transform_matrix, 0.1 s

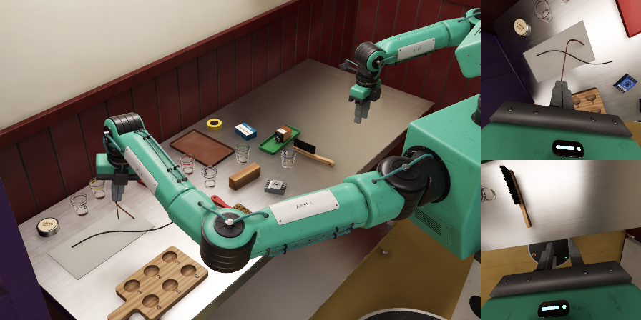R 503 -72 152, 0 0 -100, 29 -96 0, 30. L 523 736 183, 16 17 -97, -30 -93 -21, 1. Base. Camera -481 1002 1038, 68 -43 -60, -53 -85 0
right matrix: 0.957 0.291 -0.003 0.503 0.291 -0.957 -0.005 -0.072 -0.004 0.003 -1.000 0.152; gripper: 0.030
left matrix: 0.942 -0.296 0.158 0.523 -0.322 -0.931 0.174 0.736 0.095 -0.214 -0.972 0.183; gripper: 0.001
base: 0.000 0.000 0.000

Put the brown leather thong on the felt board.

right matrix: 0.957 0.292 -0.002 0.503 0.292 -0.957 -0.003 -0.072 -0.003 0.003 -1.000 0.152
left matrix: 0.942 -0.296 0.160 0.525 -0.322 -0.930 0.176 0.761 0.096 -0.217 -0.971 0.162; gripper: 0.000
